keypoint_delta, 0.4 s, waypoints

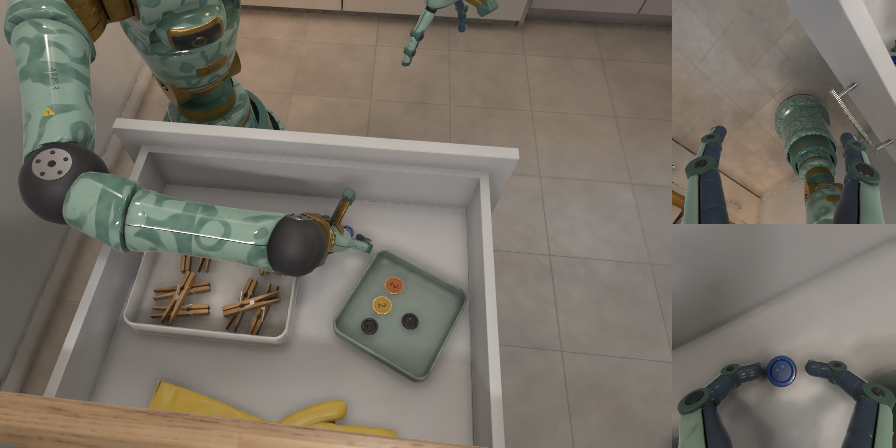R 11 591 331, 35 77 53, 84 -1 -54, 28, tips 0 -20 84, 0 19 85. L 122 419 510, 0 100 0, -78 0 -63, 83, tips 0 50 96, 0 -49 97. Camera 591, -1 87 50, 100 1 0

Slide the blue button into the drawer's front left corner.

R499501500507500496494500505t500504500i500494498 L500500500
